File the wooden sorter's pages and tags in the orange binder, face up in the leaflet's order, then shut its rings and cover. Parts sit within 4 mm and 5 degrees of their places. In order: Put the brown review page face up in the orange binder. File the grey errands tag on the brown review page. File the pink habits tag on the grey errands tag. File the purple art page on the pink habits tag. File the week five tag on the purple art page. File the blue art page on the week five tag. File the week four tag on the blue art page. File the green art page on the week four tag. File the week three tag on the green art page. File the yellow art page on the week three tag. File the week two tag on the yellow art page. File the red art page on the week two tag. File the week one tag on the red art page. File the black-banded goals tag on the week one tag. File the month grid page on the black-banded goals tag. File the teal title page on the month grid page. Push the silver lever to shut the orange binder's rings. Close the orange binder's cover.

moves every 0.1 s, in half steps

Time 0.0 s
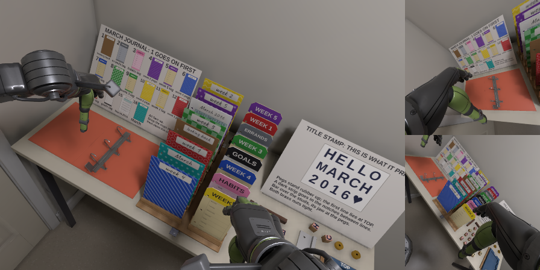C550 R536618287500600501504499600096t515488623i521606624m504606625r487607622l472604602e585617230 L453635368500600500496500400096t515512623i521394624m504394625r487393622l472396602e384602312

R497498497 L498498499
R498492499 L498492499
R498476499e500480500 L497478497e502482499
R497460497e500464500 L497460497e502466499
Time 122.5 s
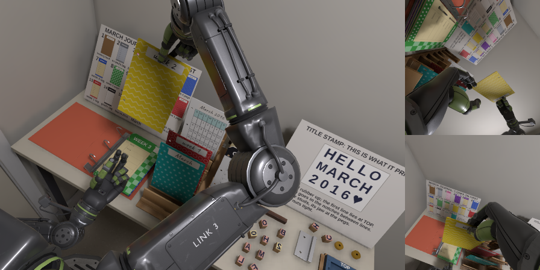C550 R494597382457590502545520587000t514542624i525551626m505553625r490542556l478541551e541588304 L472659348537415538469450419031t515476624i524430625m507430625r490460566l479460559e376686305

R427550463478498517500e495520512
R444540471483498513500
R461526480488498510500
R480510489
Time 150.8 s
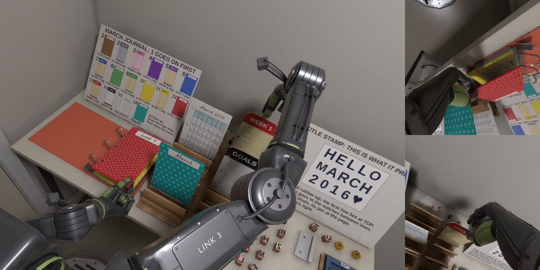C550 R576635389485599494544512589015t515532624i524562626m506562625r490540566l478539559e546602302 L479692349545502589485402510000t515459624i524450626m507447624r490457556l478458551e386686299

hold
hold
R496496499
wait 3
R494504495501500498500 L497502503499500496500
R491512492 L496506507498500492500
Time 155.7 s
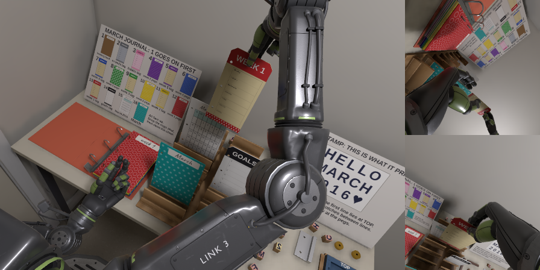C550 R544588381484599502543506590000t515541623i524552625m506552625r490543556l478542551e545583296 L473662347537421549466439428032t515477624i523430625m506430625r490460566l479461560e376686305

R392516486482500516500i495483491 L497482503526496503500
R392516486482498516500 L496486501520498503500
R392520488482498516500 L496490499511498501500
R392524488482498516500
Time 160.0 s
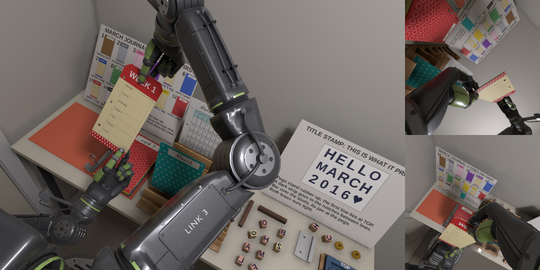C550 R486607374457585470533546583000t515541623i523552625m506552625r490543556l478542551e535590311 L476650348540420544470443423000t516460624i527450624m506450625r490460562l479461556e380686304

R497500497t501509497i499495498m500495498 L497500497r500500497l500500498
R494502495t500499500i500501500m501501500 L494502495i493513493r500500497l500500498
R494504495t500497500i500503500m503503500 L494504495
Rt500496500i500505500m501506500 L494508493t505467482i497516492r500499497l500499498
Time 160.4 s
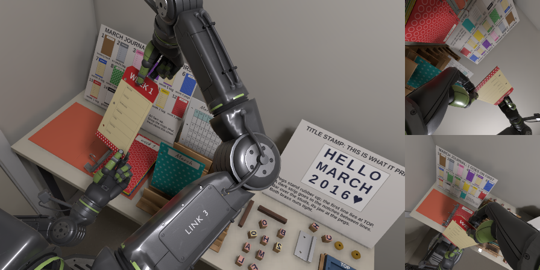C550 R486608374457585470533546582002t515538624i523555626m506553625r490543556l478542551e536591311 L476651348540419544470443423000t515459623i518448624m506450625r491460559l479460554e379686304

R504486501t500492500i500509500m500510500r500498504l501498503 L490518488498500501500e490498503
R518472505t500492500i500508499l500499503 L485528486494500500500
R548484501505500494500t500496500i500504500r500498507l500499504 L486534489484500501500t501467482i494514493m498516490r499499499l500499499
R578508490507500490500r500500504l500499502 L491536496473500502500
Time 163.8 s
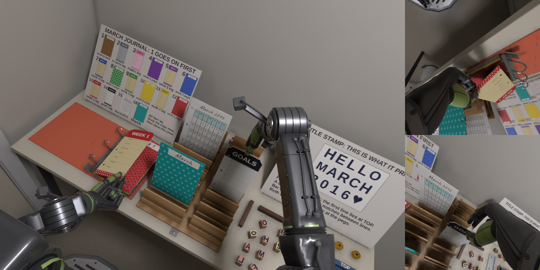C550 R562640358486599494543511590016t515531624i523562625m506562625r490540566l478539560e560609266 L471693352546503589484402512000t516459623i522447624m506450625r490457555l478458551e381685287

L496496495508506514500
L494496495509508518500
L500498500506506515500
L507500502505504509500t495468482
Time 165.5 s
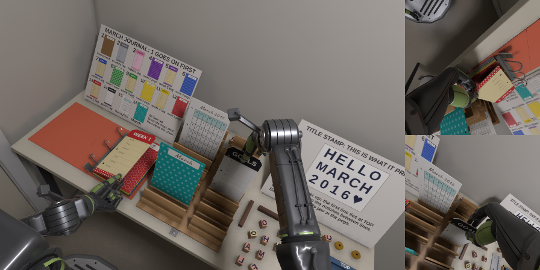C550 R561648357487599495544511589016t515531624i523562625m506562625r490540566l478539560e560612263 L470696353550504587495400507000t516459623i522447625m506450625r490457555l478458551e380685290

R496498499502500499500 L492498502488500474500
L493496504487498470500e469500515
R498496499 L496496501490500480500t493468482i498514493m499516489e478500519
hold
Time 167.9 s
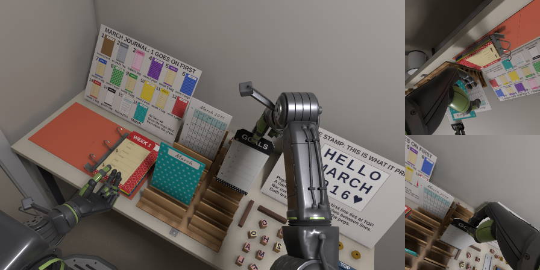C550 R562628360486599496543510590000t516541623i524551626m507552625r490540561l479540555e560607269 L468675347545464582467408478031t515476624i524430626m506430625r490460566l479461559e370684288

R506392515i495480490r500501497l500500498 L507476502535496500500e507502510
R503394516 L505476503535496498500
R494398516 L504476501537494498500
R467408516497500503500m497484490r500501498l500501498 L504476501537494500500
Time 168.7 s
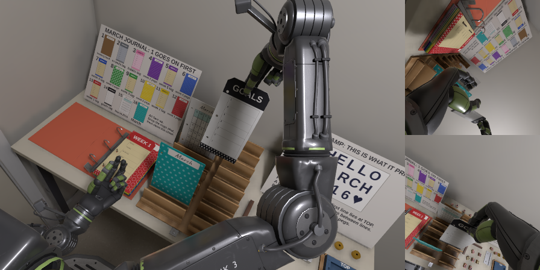C550 R543596367478597489542519589000t515541623i523551626m506552625r490542556l478541551e551589288 L472663347539424553467435431031t515476624i524430626m506430625r490460566l479461559e374686298

R397484511489500512500e474478539 L505474503535496500500
R395482512489500512500e470480540 L505478503527496498500
R393484512489500512500 L502484501520498498500
R395492512489498512500e467480537 L500492500
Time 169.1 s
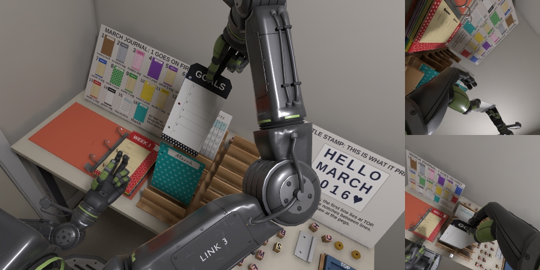C550 R521594370470593481540530587000t515541623i523551626m506552625r490542556l478541551e545585297 L473659347537415538468450419031t515476624i524430626m506430625r490460566l479461559e376686305

R396500514491498513500e470480532
R399514511491500513500e472494533
R403530510489500512500e473510537
R405544511491500511500e475520536
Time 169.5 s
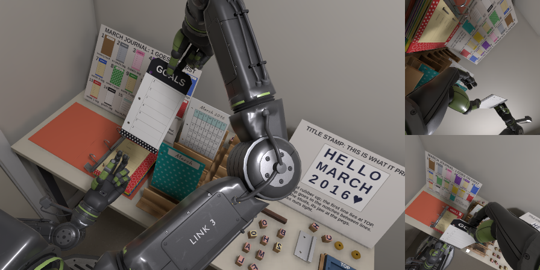C550 R499598373462589474536540584000t515541623i523551626m506552625r490542556l478541551e539583305 L473659347537415538468450419031t515476624i524430626m506430625r490460566l479461559e377686305

R412548511493500510500
R433540505492500509500
R455524503495500506500
R477510500
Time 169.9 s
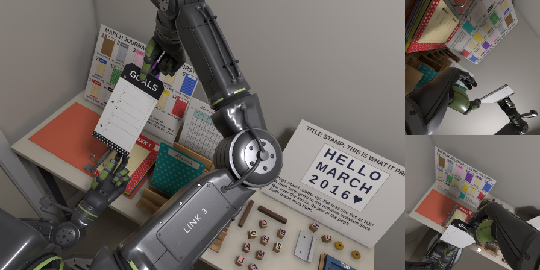C550 R486606375458585470534546582000t515541623i523551626m506552625r490542556l478541551e535588311 L473659347537415538468450420031t515476624i524430626m506430625r490460566l479461559e377686305

R493500498501500502500
hold
R499498498
hold
hold
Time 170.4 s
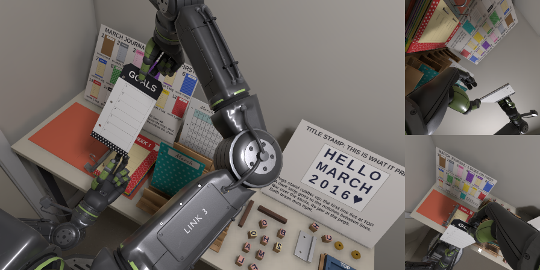C550 R486606375457585470534546582000t515541623i523551626m506552625r490542556l478541551e535588311 L473659347537415538468450420031t515476624i524430626m506430625r490460566l479461559e377686305

L498498499502498499500
R499500498
L499498498500500500500
hold
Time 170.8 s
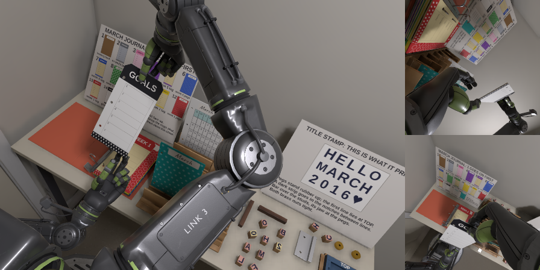C550 R486606375457585470534546582000t515541623i523551626m506552625r490542556l478541551e535588311 L473659347537415538469450419031t515476624i524430626m506430625r490460566l479461559e377686305

L498498499
hold
L501492496498500501500t500496500i500506500m500505500
L509480487494496502500
L516468489493494504500i500507500m500505500
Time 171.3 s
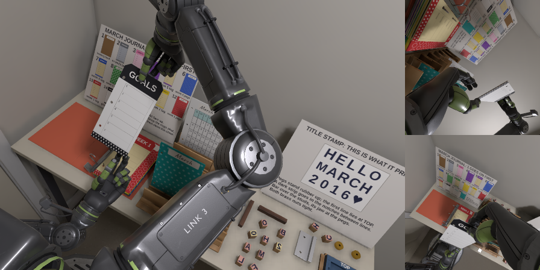C550 R486606375457585470534546582000t515541623i523551626m506552625r490542556l478541551e535588311 L474657346537416540470448420025t515474624i524435626m506434625r490460566l479461559e378686303

L516462504491494505500t500496501i500507500m500505500
L512468511492496502500i500506500m500505500
L507478508t500496500i500507500m500505500
L502488506t500494500i500507500m500505500
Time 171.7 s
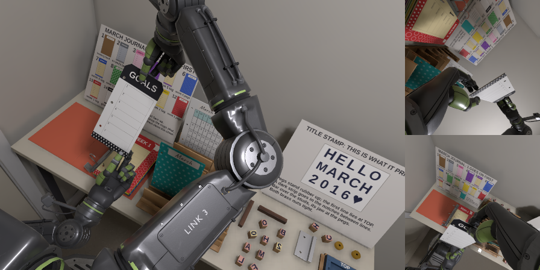C550 R487606375457585470534546582000t515541623i523551626m506552625r490542556l478541551e535588311 L477651348538419545474444422014t515470625i524442626m506440625r490460566l479461559e383686299

L501494502t500493500i500507500m500505500
Lt500494500i499506499m500505500
Lt500494500m500506500
L498498499t500494499m500506499
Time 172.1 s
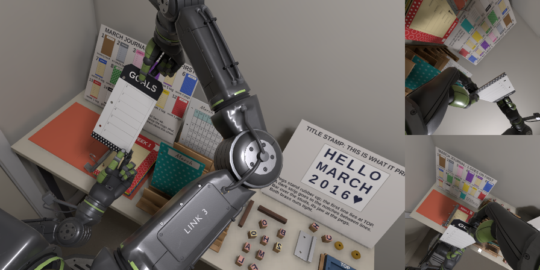C550 R486606375457585470534546582000t515541623i523551626m506552625r490542556l478541551e535588311 L477651348538419545474444422001t515464625i524449626m506446626r490460566l479461559e383686299

Lt500491497i499505498m500503498
Lt502478491i497513495m499507495r500499498l500500498
Lt504467482i495519491m499513491r500500497l501500497
Lt505465481i494520490m499515491
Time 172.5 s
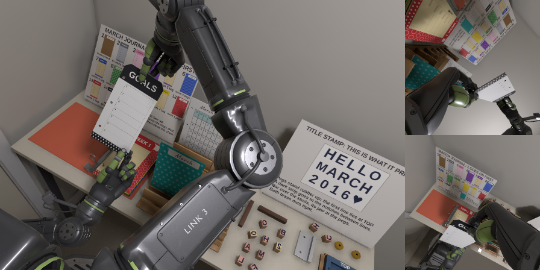C550 R486606375457585470534546582000t515541623i523551625m506552625r490542556l478541551e535588311 L477651348538419545474444422000t515460624i524449626m505448624r490460564l479461558e383686299

R498496499 Li493521490m500515491r500500497l501499497
Lr500500497
Ll500500498
Lr500500497l500500498
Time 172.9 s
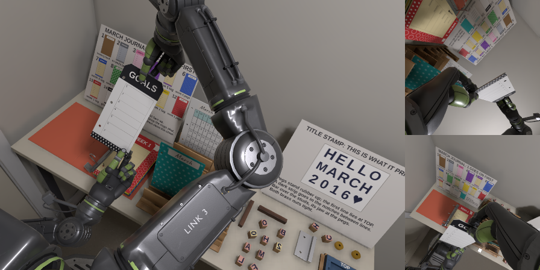C550 R486606375457585470534546582000t515541623i523551625m506552625r490542556l478541551e535588311 L477651348537419546474444422000t515460624i524450626m506449624r490460561l479460555e383686299

hold
Lr500499497l500499498
R498498499t502517493i498490496m499492496 L497500497
R495500497t501500500i500499500m500499500 L495502497
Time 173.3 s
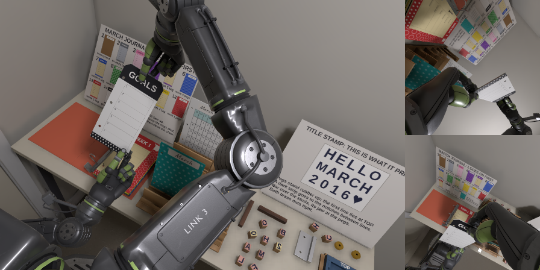C550 R486606375457585470533546582000t515540624i523551626m506552625r490542556l478541551e535588311 L477651348537419546474444422000t515460624i524450626m506449624r491459558l479459552e383686299

R494504495t500498500i500502500m500502500 L494504495m498514492r499499499l500499499
R494504495t500496500i500506501m500504500 L494506493
R499496498t500493499i500512500m500509499r500499502l500499501 L493512492
R507480504t500492500i500511500m500509500r500497503l501497503 L488522487498500501500r500499499l500499499
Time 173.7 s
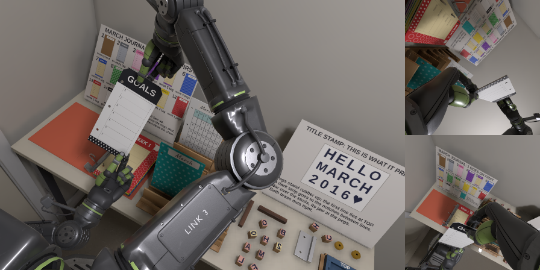C550 R486607374457585470534546582006t515536624i523557626m506557625r490542556l478541551e536589310 L476653347538419546474444422000t515460624i524451625m508449624r490458557l478459552e382686299

R525480514503500497500t500495500i500506499m500506500r500499506l501498505 L486528487490500501500e485498492
R548494523507500496500t500499501r500499504 L488532493478502502500
R567514529511502495500i500499500r500500504 L491534498470502503500
R573532529515504494500l500501503 L492532502465502502500
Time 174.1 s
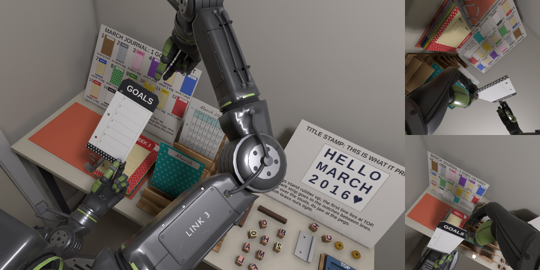C550 R498607380459588476536540585016t515531624i523562626m507563625r491540562l479539556e537589309 L474662346540430559474430434000t515460624i524451625m508449624r490458556l478458551e379686294

R572542527515504494500r500500502 L495528504465502502500
R572544527514502492500r500500502l500500503 L495528504465500502500
R570544527516502491500 L493528506465500502500
R570544527516504491500r500500502e524524476 L492528507465502502500e501496481
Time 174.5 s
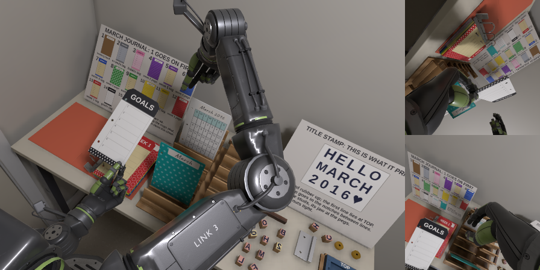C550 R513616386464592485539529587016t515532624i523562626m507563625r491540565l479539559e543595305 L473668348541446574475416452000t515460624i524451625m508449624r490458556l478458551e379684285

R570544527516504491500 L492526507466502504500e499500502
R569544528515502494500 L493528506466502504500e502502508
R566548527515502494500 L493528506465502502500e506500500
R563554523514504492500 L493526506467502501500
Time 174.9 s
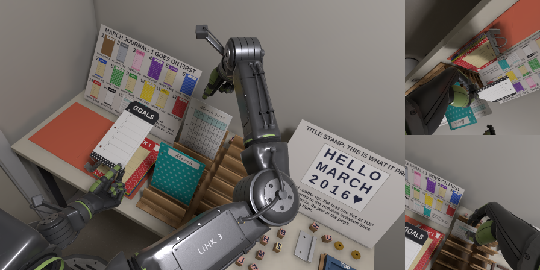C550 R531628393469595498542516589016t515532624i523562626m507563625r491540566l479539559e546601301 L472677350544471585478405479000t515460624i524451625m508449624r490458556l478458551e379684286

R547546518511504495500 L493526506467502501500
R521532508506502498500 L493526506465502502500e512502507
R502518501 L493532506465502502500t506465480m497514492r500499499e506506529
R496510499 L494542508468502503500e501506533
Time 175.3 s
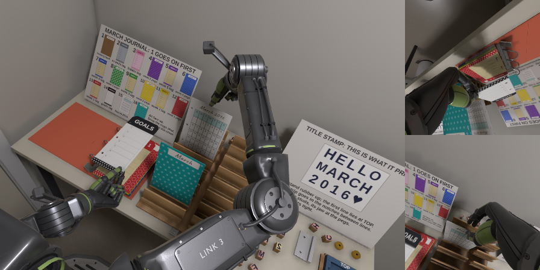C550 R536635395471596502544512589016t515532624i523562626m507563625r491540566l479539559e548606299 L471685352545495589479402505000t515460624i524451625m507448624r490457556l478458551e381685288

R496502499 L493544506476502503500e500504521
R498498499 L497534503488500501500
L498522501496500499500
L499510498
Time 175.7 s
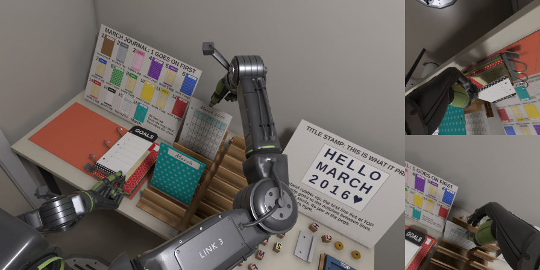C550 R537636395471596502544512589016t515532624i523562626m507563625r491540566l479539559e548606299 L471692353546503589480403513000t515460624i524451625m505448624r490457556l478458551e380685290

hold
L498500499
hold
hold
hold
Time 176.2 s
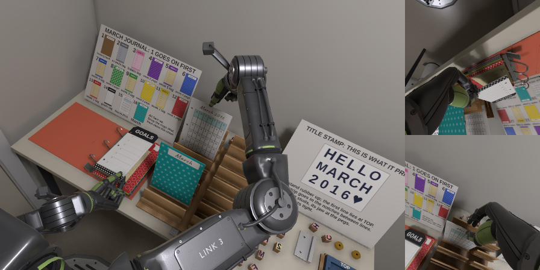C550 R536635395471596502544512589016t515532624i523562626m507563625r491540566l479539559e548606299 L471692353546503589480403513000t515460624i524451625m505448624r490457556l478458551e380685290

R495506497501500498500 L496502499499498496500
R494516495 L494506500498498492500
R496524493 L492506502499498490500
R494524493 L492506502499498490500
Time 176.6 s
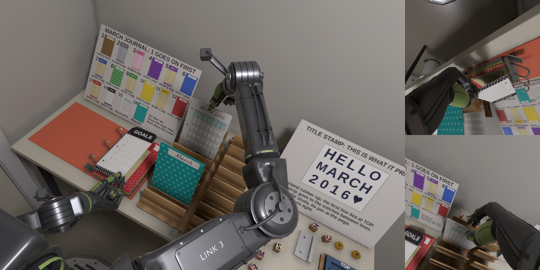C550 R536640394472596502544511589016t515532624i523562626m507563625r491540566l479539559e548608298 L470694353544502590475404514000t515460624i524451625m505448624r490457556l478458551e378685289

R494522495 L494506502497498490500t507465481i493520490m500513493
R495516497 L496504499498498492500
R497508497 L496506499
L496508499499500496500
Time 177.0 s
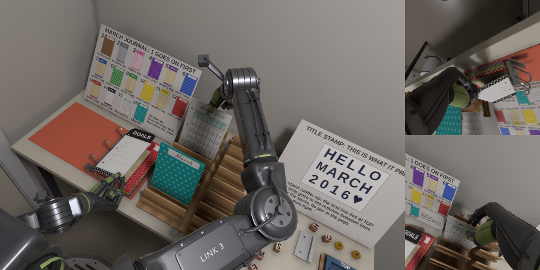C550 R536643394472596502544511589016t515532624i523562626m507563625r491540566l479539559e549610297 L470696353543501590470406515000t515461624i525451625m502449624r490457556l478458551e376685289

L496504501497500490500e483500522
L494498502493500483500e473502537
R496498499 L494496502489500476500e468502541
L496496501488500474500e467500537
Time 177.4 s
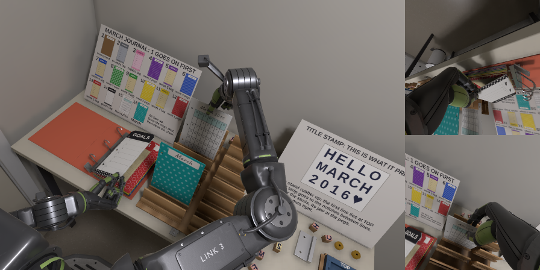C550 R536643394472596502544511589016t515532624i523562626m507563625r491540566l479539559e549610297 L469696354543501590458412521000t515461624i525451625m502449624r490457556l478458551e371685295

L498496501493500483500t506465481i492521489
hold
hold
Lt506465481m503514492
hold
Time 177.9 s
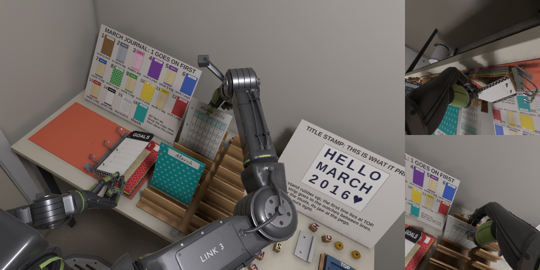C550 R536643394472596502544511589016t515532624i523562626m507563625r491540566l479539559e549610297 L469696354543501590454415523000t515461624i524451625m502448625r490457556l478458551e369685297

R498500499t500505500i500494500m500496501 L498498499499500498500t503481492i496511495m502508496
R498502499502500499500 L496498499498500494500t499500500i500501500m497501500e490500515
R498502499t500505500i500494500m500495500 L495498497495500489500t500502500i500498500m496498500e483498522
Rt500505500i500493500m500494500 L496498495494500485500t500504500i501493502m497496500
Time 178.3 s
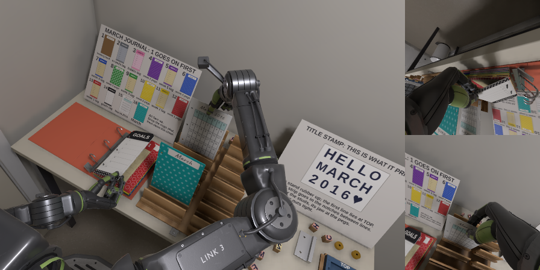C550 R536644394472596503544510589006t515536624i523556626m507559626r491540566l479539559e549610296 L469696354543501590450417525000t514463625i524451625m503447625r490457556l478458551e367685300

Rt500505500m500494500 L488494481494500487500t501509500i501486500m498489500r500501502l500501501e476494497
Rt500505500i500495499m500494500 L477488457498500492500t501516500i501476499m500481500r500502506l501502505e469492478
Rt500501499i500496498m500499499 L477472457501500496500t500511500i500483499m502484500r500501504l500501503e477492471
Rt501515494i498490496m499494496r499501499l500500499 L487448477i499491499m502492500r500503504l501502505
